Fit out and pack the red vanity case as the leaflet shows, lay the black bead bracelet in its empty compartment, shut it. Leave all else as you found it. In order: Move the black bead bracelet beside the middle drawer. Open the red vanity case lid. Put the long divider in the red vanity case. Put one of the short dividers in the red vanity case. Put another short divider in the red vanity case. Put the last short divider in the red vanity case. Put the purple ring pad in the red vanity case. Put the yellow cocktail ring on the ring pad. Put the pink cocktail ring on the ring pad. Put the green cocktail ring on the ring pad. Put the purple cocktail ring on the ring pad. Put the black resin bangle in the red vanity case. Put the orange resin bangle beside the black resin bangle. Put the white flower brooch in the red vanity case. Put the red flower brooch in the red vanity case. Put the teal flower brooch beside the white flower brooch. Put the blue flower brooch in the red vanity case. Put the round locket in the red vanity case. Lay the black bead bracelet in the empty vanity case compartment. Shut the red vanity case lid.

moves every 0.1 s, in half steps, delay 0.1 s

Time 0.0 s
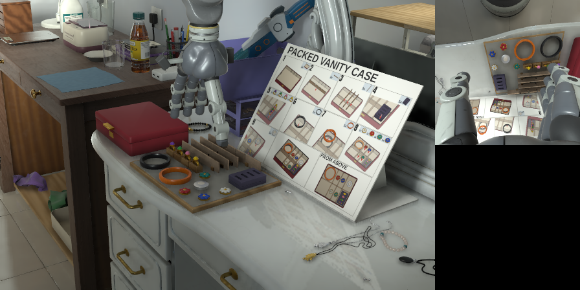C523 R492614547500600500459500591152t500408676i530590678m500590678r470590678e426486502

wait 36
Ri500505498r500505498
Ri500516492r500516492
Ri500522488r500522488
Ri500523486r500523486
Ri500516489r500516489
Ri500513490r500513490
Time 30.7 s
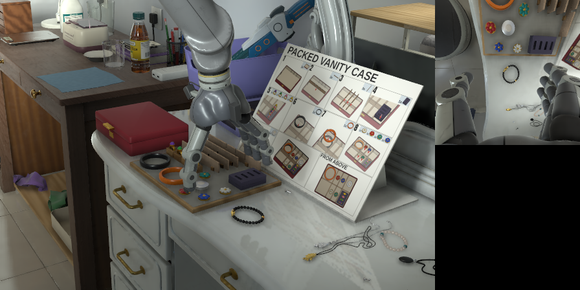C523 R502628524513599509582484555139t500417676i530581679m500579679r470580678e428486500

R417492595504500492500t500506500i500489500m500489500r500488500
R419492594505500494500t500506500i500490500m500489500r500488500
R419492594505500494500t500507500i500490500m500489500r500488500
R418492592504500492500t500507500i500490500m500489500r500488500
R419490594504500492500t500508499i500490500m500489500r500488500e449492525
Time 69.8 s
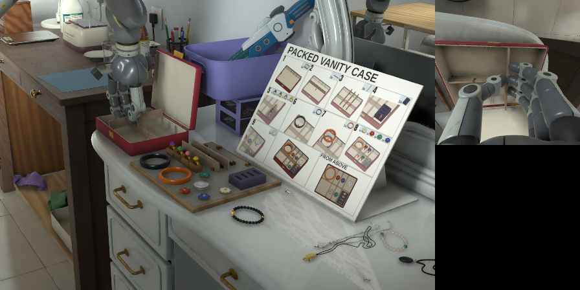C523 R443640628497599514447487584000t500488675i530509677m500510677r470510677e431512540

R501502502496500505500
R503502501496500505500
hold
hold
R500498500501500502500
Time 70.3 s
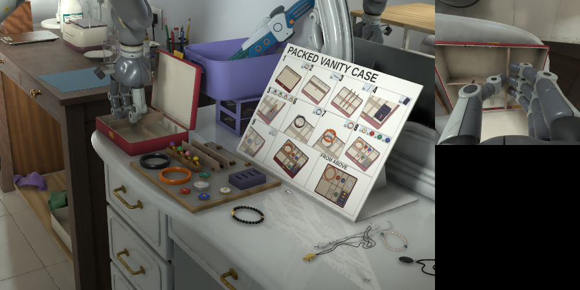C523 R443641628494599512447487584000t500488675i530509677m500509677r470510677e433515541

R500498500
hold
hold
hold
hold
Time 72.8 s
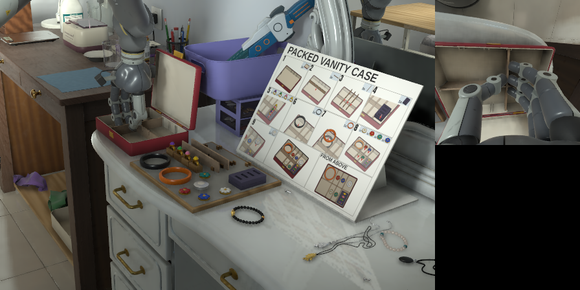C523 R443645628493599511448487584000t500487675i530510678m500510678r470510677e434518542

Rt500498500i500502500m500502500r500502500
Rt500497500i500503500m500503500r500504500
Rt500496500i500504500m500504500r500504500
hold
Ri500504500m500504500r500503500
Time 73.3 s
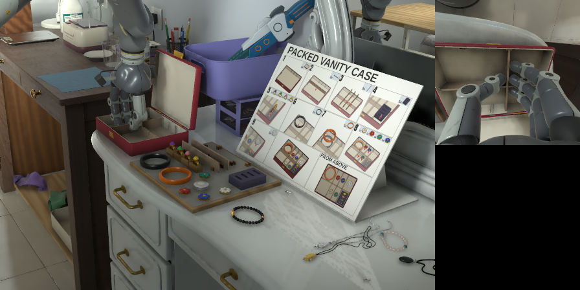C523 R443645628493599511448487584007t500484675i530514678m500514678r470514678e434518542

Rt500498500i500503500
Rr500502500
hold
Rt500499500
Ri500501500
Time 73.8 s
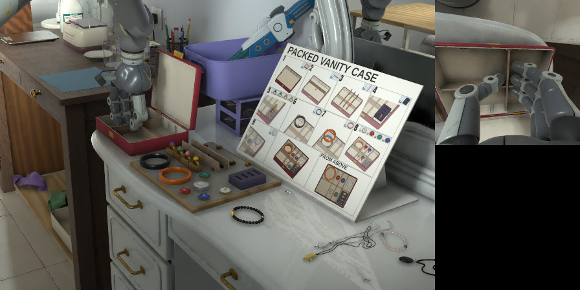C523 R443645628493599511448487584012t500481675i530517678m500517678r470517678e434518542

hold
R500492500
R500472500
R502452499
R502442499
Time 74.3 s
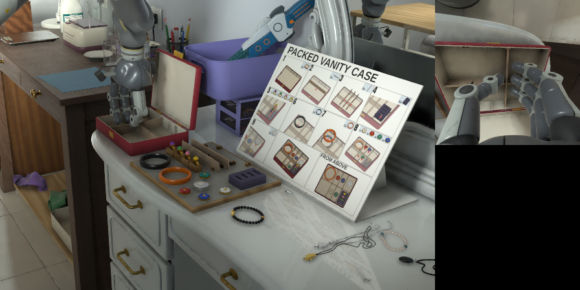C523 R443641628493599511448487584013t500481675i530518678m500517678r470517678e433516541

R500446500
R500470500
hold
hold
R500500500
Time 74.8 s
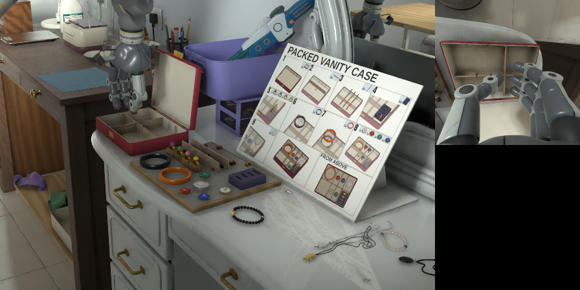C523 R443632628493599511448487584013t500481675i530518678m500517678r470517678e432511538

hold
hold
hold
hold
hold
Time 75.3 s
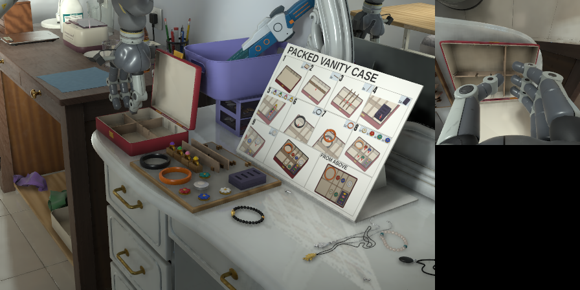C523 R443632628493599511448487584013t500481675i530518678m500517678r470517678e432511538

hold
hold
hold
hold
hold
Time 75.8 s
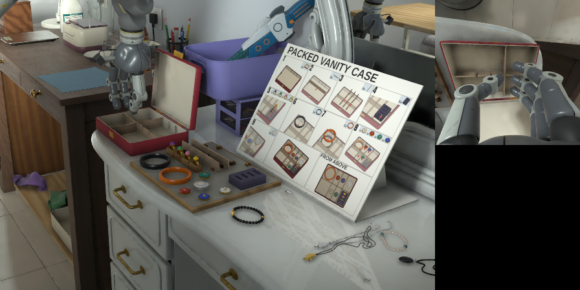C523 R443632628493599511448487584013t500481675i530518678m500517678r470517678e432511538

hold
hold
hold
hold
R520496469497524499500t500502500i500497500m500498500r500498500
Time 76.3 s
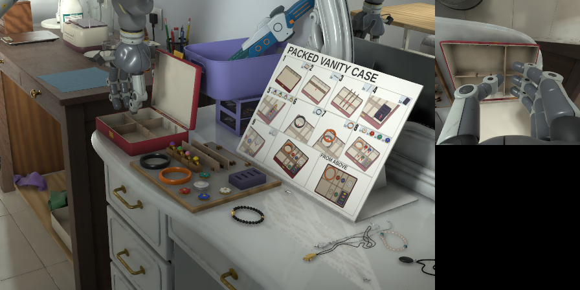C523 R443632628493599511448487584013t500481675i530518678m500517678r470517678e432511538

R544494436496548498500i500499500m500499500r500499500
R561490415494564499500t500507498i500496499m500497499r500497499
R568490408493574500500t500501500i500499500m500499500r500499500
R577490411493578500500t500507497i500495499m500496499r500496499
R583490416493580500500t500501500i500499500m500500501r500500501
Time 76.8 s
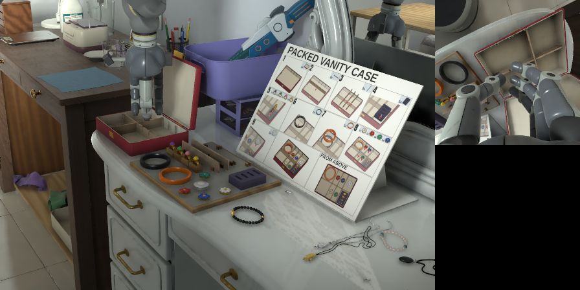C523 R460630606500600508507492599006t500485674i530514677m500514677r470515677e429501529

R593490427492578503500t500507498i500496499m500497499r500497499
R600492437492578503500t500499501i500500501m500501500r500501500
R606494447492578503500t500496502i500502501m500501501r500501501
R604498453493572505500
R577520467497552502500m500501501
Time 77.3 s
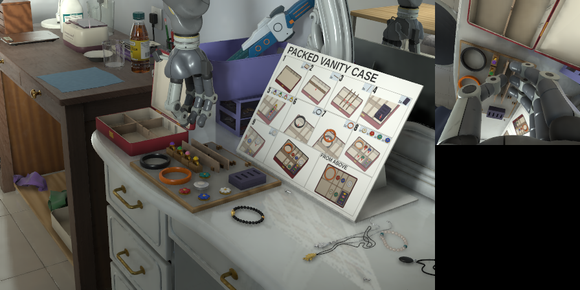C523 R485628590500600502569498572005t500486675i530513678m500514678r470514678e432501526

R545540481497530499500
R517530493497512499500
hold
hold
R502498499
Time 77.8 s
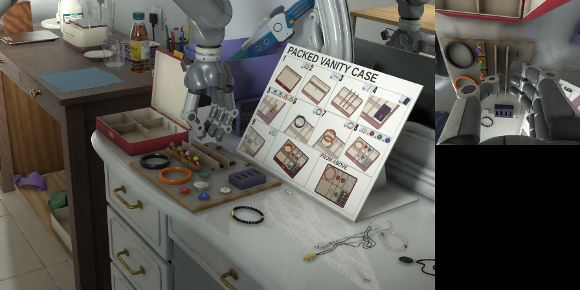C523 R494634586499600500583501556008t500484676i530515678m500515678r470515678e438508529

hold
R500500500
hold
hold
hold
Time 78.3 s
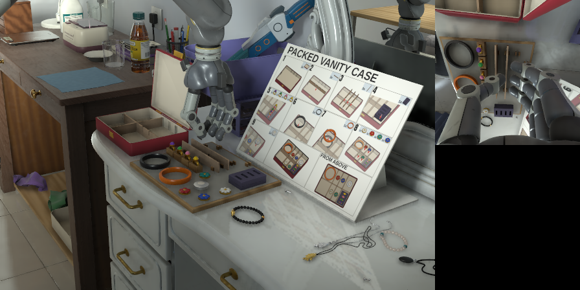C523 R494634586500600500582500557008t500484676i530515678m500515678r470515678e438508529

hold
hold
hold
hold
hold
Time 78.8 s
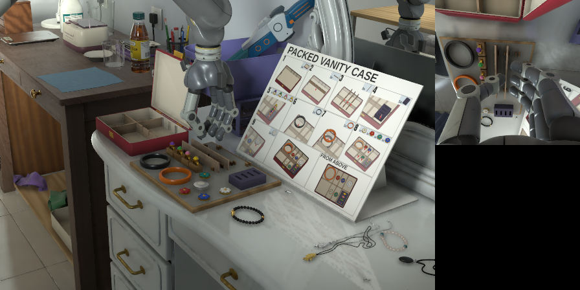C523 R494634586500600500582500557008t500484676i530515678m500515678r470515678e438508529

R498524501
R498546504
R499546503
R500532500
R499516498
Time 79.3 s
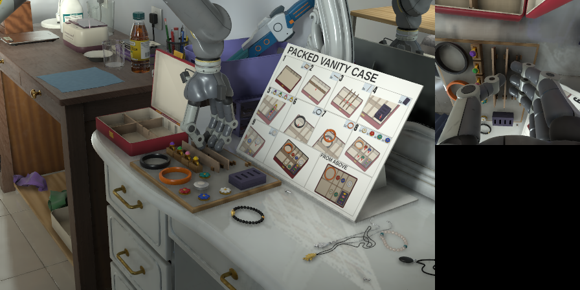C523 R494643587499600500582501557008t500484676i530515678m500515678r470515678e440513531

R500506500
hold
hold
hold
hold
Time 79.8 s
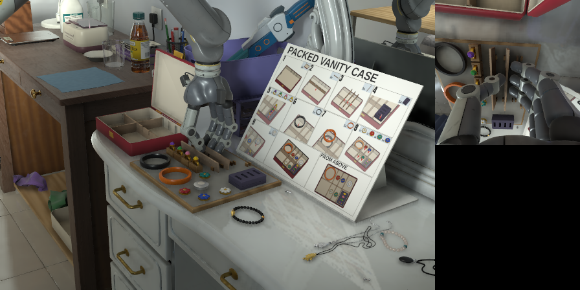C523 R494643587500600500582500557008t500484676i530515678m500515678r470515678e440513531

Rt500504500i500495500m500495500r500494500
hold
Rt500504500i500495500m500494500r500494500
Rt500501500i500498500m500498500r500498500
Rt500506497i500497498m500497498r500496498
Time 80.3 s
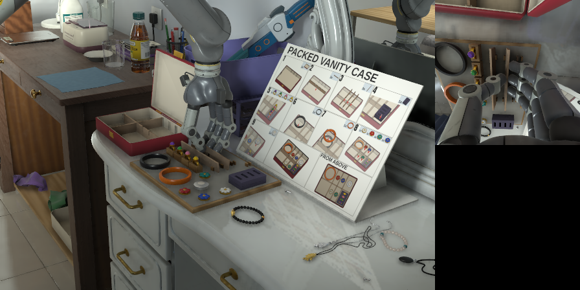C523 R494643587500600500582500557001t500486676i530511678m500510679r470510679e440513531

Rt500513494i500494497m500494497r500493497
R500494500t500519491i500491496m500491496r500490495
R500480500
R500466500i500491496m500491496
R500456500
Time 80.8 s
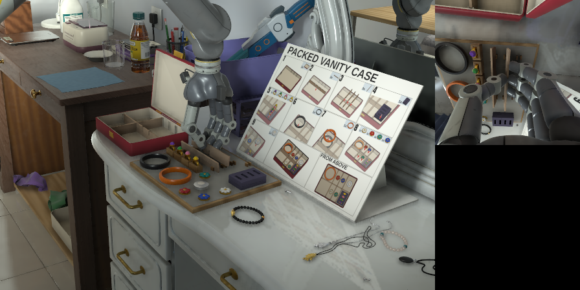C523 R494640587500600500582500557000t500488675i530510678m500510678r470509678e440512531

R500450500
R500446500
R500456500
R499478498
hold
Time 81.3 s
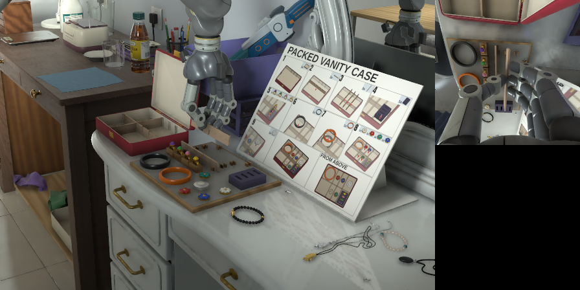C523 R494628587500600500582500557000t500488675i530510678m500509678r470509678e436505527

hold
hold
hold
hold
hold
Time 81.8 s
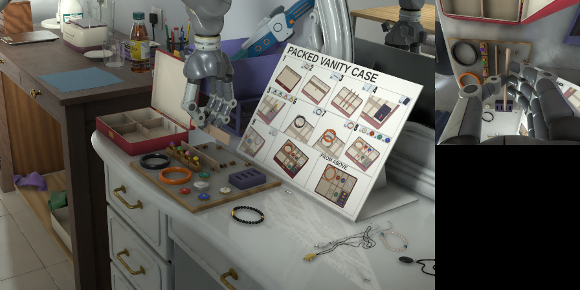C523 R494628587500600500582500557000t500488675i530510678m500509678r470509678e436505527

hold
hold
hold
hold
hold
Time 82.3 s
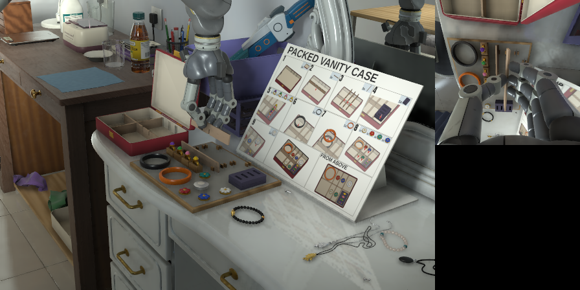C523 R494628587500600500582500557000t500488675i530510678m500509678r470509678e436505528

hold
hold
hold
hold
R480498509502484499500
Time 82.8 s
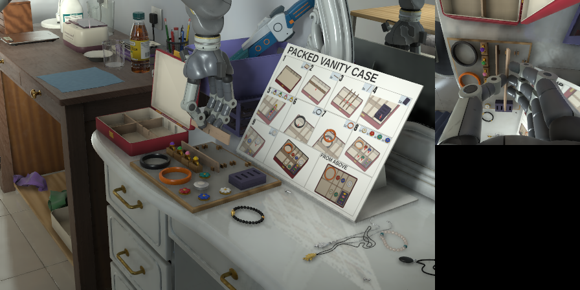C523 R494628587500600500582500557000t500488675i530510678m500509678r470509678e436505528

R456498518502466496500
R443496522504454495500
R438496523504450495500
R438496523502450496500
R436496524503450498500
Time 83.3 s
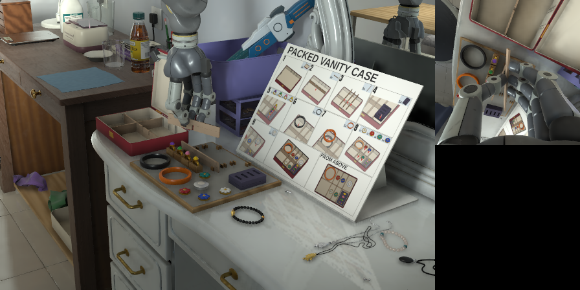C523 R481627592503600503556496583000t500488675i530510678m500509678r470509678e432501526

R438496526505450497500
R439496525505450497500
R440496526503450498500
R443496529503450498500
R443496534503450498500
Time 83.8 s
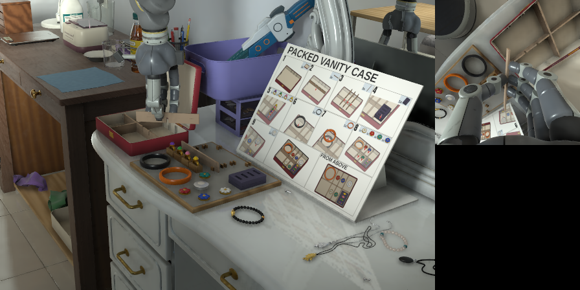C523 R464626600503600508509491599000t500488675i530510678m500509678r470509678e427496524

R448496538505450497500
R455496548505450497500
R463500556504450499500
R472516558504456499500
R482532551504464499500
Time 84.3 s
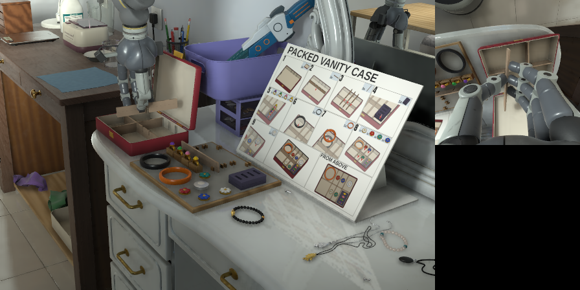C523 R450627614500599514458488590000t500488675i530510678m500509678r470509678e428500528

R488542535503476501500
R494544516503488501500
R498528504
hold
R499498498500500500500
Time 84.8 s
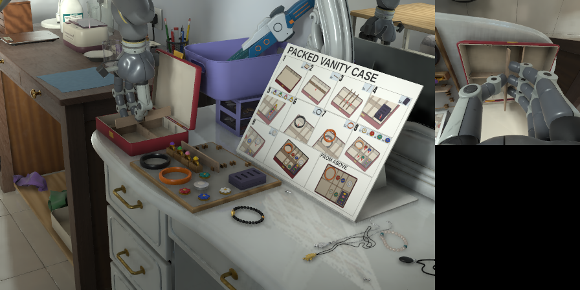C523 R448635619498599515447486584000t500488675i530510678m500509678r470509678e432506533

hold
hold
hold
hold
hold
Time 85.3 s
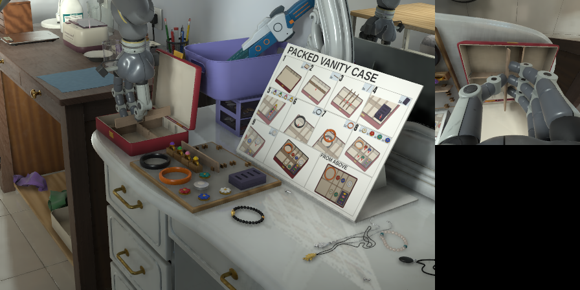C523 R448635619498599515447486584000t500488675i530510678m500509678r470509678e432506533

hold
hold
hold
hold
hold
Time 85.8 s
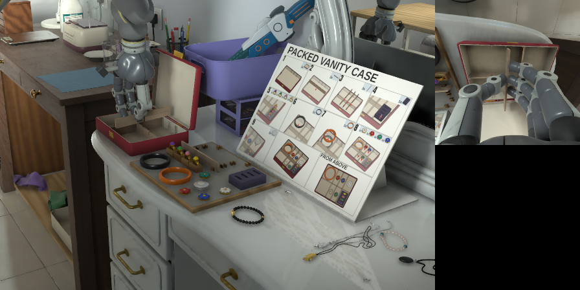C523 R448635619498599515447486584000t500488675i530510678m500509678r470509678e432506533

hold
hold
R500502500
R498506501500498500500
R498512504500496500500
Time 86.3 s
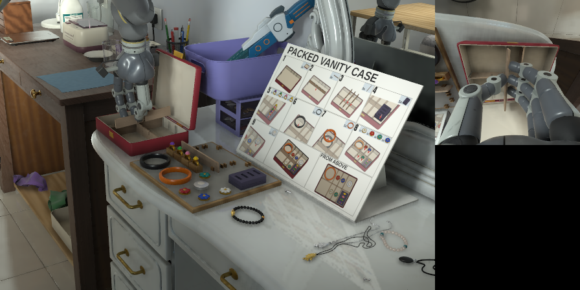C523 R448635619498599515447486584000t500488675i530510678m500509678r470509678e432506533

R498514504500496500500
R498514501
R499508498
R498504497
R499504498
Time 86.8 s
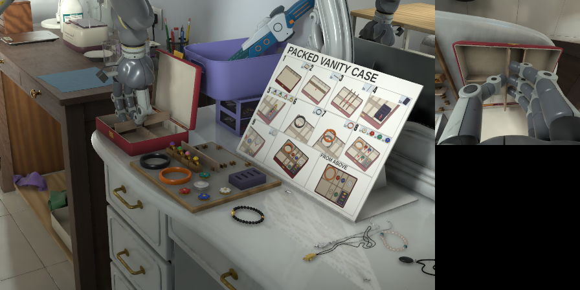C523 R447639620498599515445486583000t500488675i530510678m500509678r470509678e433508534

R500506500499500503500
R500506500498500504500
R500506500498500504500
R501504502496500505500
R503504501496500505500
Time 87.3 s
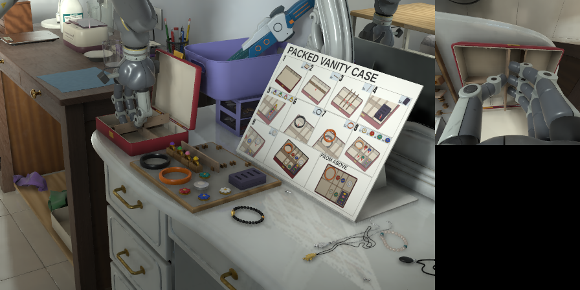C523 R448640620495599513446486583000t500488675i530510677m500509678r470509678e434510535

hold
hold
hold
hold
hold
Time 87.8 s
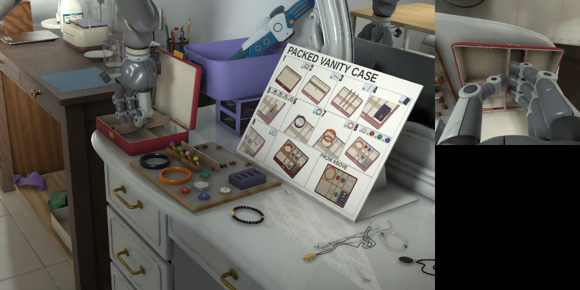C523 R448641620493599512446486583000t500488675i530510677m500509678r470509678e435511535

hold
hold
hold
hold
hold
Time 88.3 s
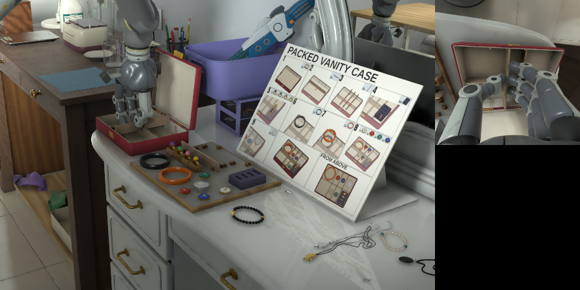C523 R448641620493599512446486583000t500488675i530510677m500509678r470509678e435511535

hold
hold
R500508500
R500518500498500501500
R500522500
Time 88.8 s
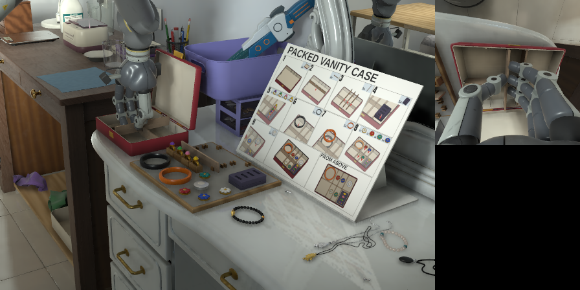C523 R448642620493599512446486583000t500488675i530510677m500509678r470509678e435512535

R500518500
R500510500
hold
hold
hold
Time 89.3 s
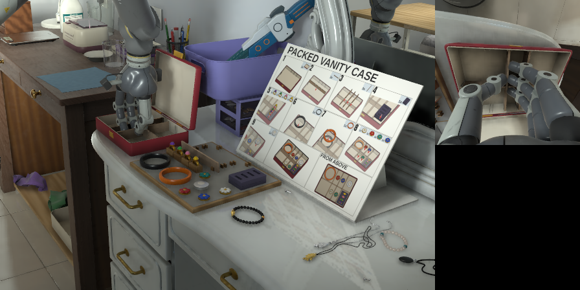C523 R448645620493599511446487583000t500488675i530510677m500509678r470509678e436514537

Rt500511495i500494498m500494498r500494498
Rt500503499i500499500m500499500r500498500
Rt500499500i500501500m500501500r500501500
Rt500498500i500502500m500502500r500502500
Rt500497499i500503499m500503499r500503499
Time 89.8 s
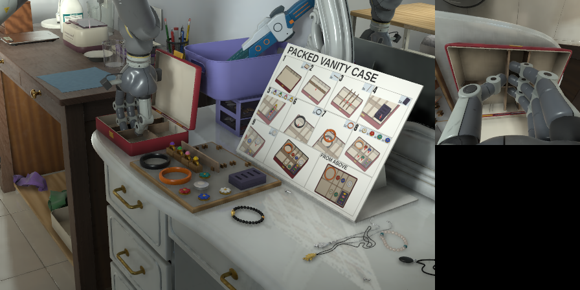C523 R448645620493599511446487583001t500486676i530511678m500511678r470510678e436514537

Rt500495500i500505500m500506500r500507500
Rt500494500i500505500r500506500
Rt500496500
Rt500498500m500502500
hold
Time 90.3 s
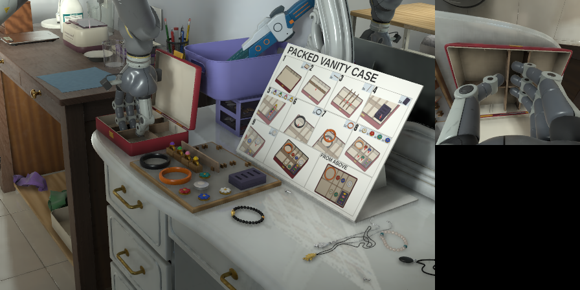C523 R448645620493599511446487583013t500480675i530517678m500517678r470517678e436514537

hold
hold
hold
hold
R500494500
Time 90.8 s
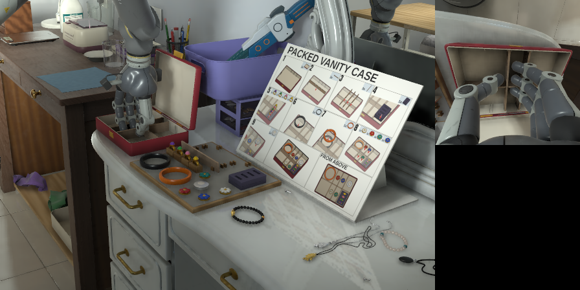C523 R448645620493599511446487583014t500480675i530517678m500517678r470517678e436514537

R500474500
R499452498
R499440498
R502446499
R502470499
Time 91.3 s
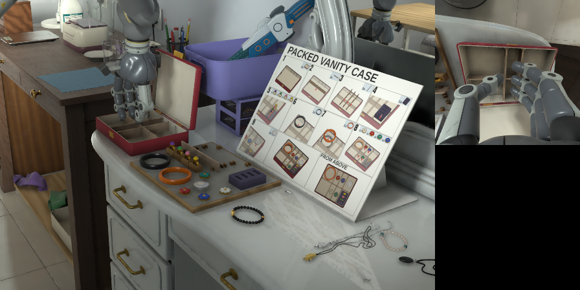C523 R448633620493599512446486583014t500480675i530517678m500517678r470517678e434508533

R500492500
hold
hold
hold
hold
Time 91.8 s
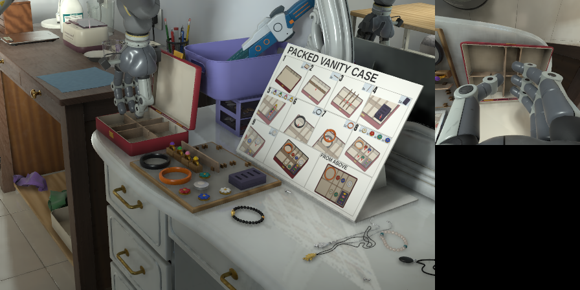C523 R448632620493599511446487583014t500480675i530517678m500517678r470517678e433507533

hold
hold
hold
hold
hold
